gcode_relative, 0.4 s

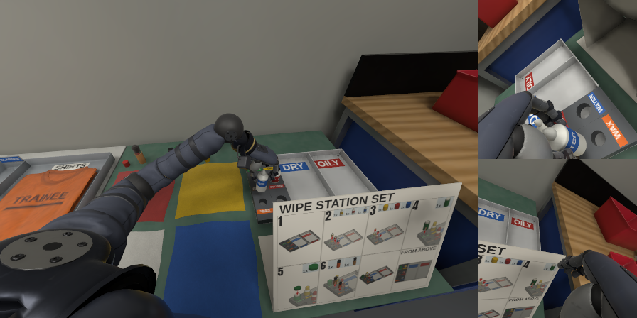R 390 -290 332, 0 0 -100, 100 0 0, 96, tips 15 -12 123, 21 106 124, 4 106 125, -13 107 122, -28 104 102. L 491 109 128, 0 0 -100, -56 83 0, 29, tips 16 -23 124, 24 -66 126, 6 -67 125, -10 -43 56, -22 -42 51. Base. Head 24 44. Camera 125 34 565, 66 29 -69, 41 -91 0

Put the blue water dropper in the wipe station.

T2 G91 G1 X7.6 Y-61.4 Z-6.9 A0.1 B0.0 C-0.3 S13.7
